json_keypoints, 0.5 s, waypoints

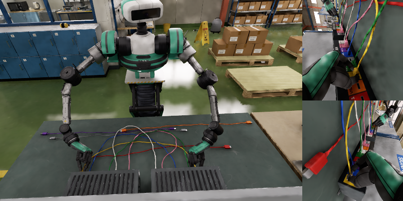R 606 -314 44, 82 -1 -58, -4 100 -6, 0, tips 16 36 124, 18 51 125, 7 45 63, -10 43 55, -22 42 51. L 632 245 47, 71 -3 -70, 1 100 -3, 7, tips 19 -32 124, 15 -62 126, 7 -45 63, -10 -43 56, -22 -42 51. Base. Camera 1079 38 795, -81 0 -59, 2 100 -3
{"right": {"points": [508.3, -313.4, 113.5, 606.7, -324.3, 44.9, 605.9, -304.4, 43.6], "thumb": [16.2, 35.6, 124.5], "index": [17.7, 51.5, 124.9], "middle": [6.7, 45.1, 62.8], "ring": [-10.2, 43.1, 55.5], "little": [-22.3, 41.7, 50.6]}, "left": {"points": [547.1, 248.8, 131.6, 632.4, 258.4, 46.7, 632.1, 231.9, 47.6], "thumb": [18.6, -32.0, 124.2], "index": [15.2, -62.5, 125.7], "middle": [6.7, -44.7, 62.5], "ring": [-10.0, -42.9, 55.6], "little": [-22.1, -42.2, 50.9]}, "base": [0.0, 0.0, 0.000]}

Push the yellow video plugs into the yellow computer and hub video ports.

{"right": {"points": [522.2, -317.4, 113.2, 621.3, -329.8, 46.0, 620.9, -309.8, 44.6], "thumb": [17.7, 56.9, 116.4], "index": [20.3, 33.7, 116.1], "middle": [6.6, 45.2, 63.4], "ring": [-10.3, 43.3, 55.1], "little": [-21.6, 41.7, 51.6]}, "left": {"points": [547.8, 248.8, 131.3, 632.8, 255.0, 46.2, 632.6, 235.0, 46.9], "thumb": [22.1, -48.1, 119.0], "index": [18.3, -44.7, 119.5], "middle": [6.6, -44.7, 63.0], "ring": [-10.0, -43.0, 55.3], "little": [-21.5, -41.8, 51.1]}, "base": [0.3, -0.1, 0.001]}
